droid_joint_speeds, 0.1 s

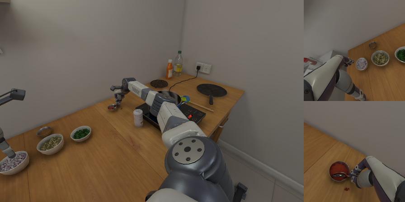R joints 61 56 -45 40 76 -53 -2, 653 -637 827, 7 16 -98, 93 -37 0, 0, tips 14 42 123, 24 48 125, 6 51 124, -10 42 56, -22 41 51. L joints 84 0 -65 77 43 -98 63, 619 -84 1012, 0 0 -100, -100 0 0, 96, tips 15 12 123, 21 -106 124, 4 -106 125, -13 -107 122, -28 -104 102. Torso joints 611. Base. Head -63 33. Camera 91 -79 1343, 38 -75 -55, -89 -46 0

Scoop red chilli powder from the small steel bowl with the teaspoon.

[0.00, 0.00, 0.00, 0.00, 0.00, 0.00, 0.00, 0.99, 0.000, 0.000, 0.000, 0.000, 0.000, 0.000, 0.000, 0.000, 0.000, 0.000, 0.000, 0.000, 0.000, 0.000, 0.000, 0.00, 0.00, 0.00, 0.00, 0.00, 0.00, 0.00, 0.00, 0.000, 0.000, 0.000, 0.000, 0.000, 0.000, 0.000, 0.000, 0.000, 0.000, 0.000, 0.000, 0.000, 0.000, 0.000, 0.000, 0.000, 0.000, 0.00, 0.00, 0.00]
